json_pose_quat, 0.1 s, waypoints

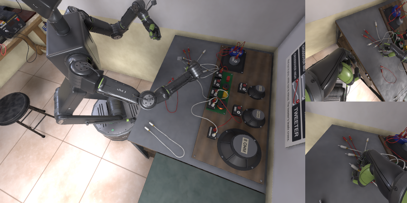R 609 -165 -2, -20 36 -91, 83 56 4, 10, tips 18 29 107, 18 65 108, 6 44 74, -10 40 66, -21 39 60. L 477 50 120, -16 -87 -46, -68 -24 69, 4, tips 17 -33 107, 18 -61 108, 7 -43 74, -10 -40 66, -21 -40 59. Base. Camera 256 -732 807, 7 47 -88, 94 -32 -9
{"right": {"position": [0.609, -0.165, -0.002], "rotation": [0.174, -0.455, -0.866, -0.114], "gripper": 0.010, "thumb": [0.018, 0.029, 0.107], "index": [0.018, 0.065, 0.108], "middle": [0.006, 0.044, 0.074], "ring": [-0.010, 0.040, 0.066], "little": [-0.021, 0.039, 0.060]}, "left": {"position": [0.477, 0.050, 0.120], "rotation": [0.505, 0.777, -0.354, 0.127], "gripper": 0.004, "thumb": [0.017, -0.033, 0.107], "index": [0.018, -0.061, 0.108], "middle": [0.007, -0.043, 0.074], "ring": [-0.010, -0.040, 0.066], "little": [-0.021, -0.040, 0.059]}, "base": [0.000, 0.000, 0.000]}

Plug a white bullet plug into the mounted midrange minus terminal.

{"right": {"position": [0.610, -0.165, -0.012], "rotation": [0.174, -0.455, -0.866, -0.116], "gripper": 0.003, "thumb": [0.018, 0.034, 0.107], "index": [0.018, 0.059, 0.108], "middle": [0.006, 0.044, 0.073]}, "left": {"position": [0.477, 0.050, 0.119], "rotation": [0.504, 0.775, -0.360, 0.126], "thumb": [0.017, -0.033, 0.106], "middle": [0.007, -0.044, 0.073], "little": [-0.021, -0.039, 0.058]}, "base": [0.000, 0.000, 0.001]}
